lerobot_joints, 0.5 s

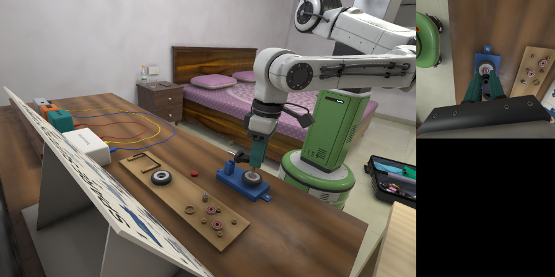R joints -79 75 99 105 -73 -86 35, 711 168 96, 0 0 -100, 89 46 0, 21. Torso joints 416. Camera 1093 461 370, -54 -72 -44, -82 57 7
{"j1.pos": -79.1, "j2.pos": 75.1, "j3.pos": 98.8, "j4.pos": 104.6, "j5.pos": -73.3, "j6.pos": -85.6, "j7.pos": 35.1, "grip.pos": 22, "t1.pos": 416.5}

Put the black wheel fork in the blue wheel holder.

{"j1.pos": -79.1, "j2.pos": 74.1, "j3.pos": 99.7, "j4.pos": 103.9, "j5.pos": -72.2, "j6.pos": -84.8, "j7.pos": 35.5, "grip.pos": 0, "t1.pos": 416.4}
